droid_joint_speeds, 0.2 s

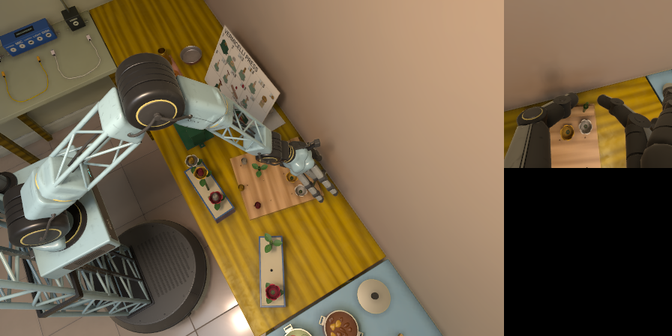R joints 5 49 -4 104 24 -17 75, 881 -161 250, 64 -24 -73, -31 -95 5, 34, tips 0 -30 176, 30 124 157, 0 27 178, -30 124 157. Torso joints 714. Base. Camera 468 -498 1401, 16 36 -92, 87 -49 -4

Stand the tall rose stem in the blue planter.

[0.03, 0.06, 0.04, 0.00, -0.02, -0.06, 0.01, 0.78, 0.000, 0.000, 0.000, 0.000, 0.000, 0.000, 0.000, 0.000, 0.000, 0.000, 0.000, 0.000, -0.001, 0.000, 0.000, 0.00]
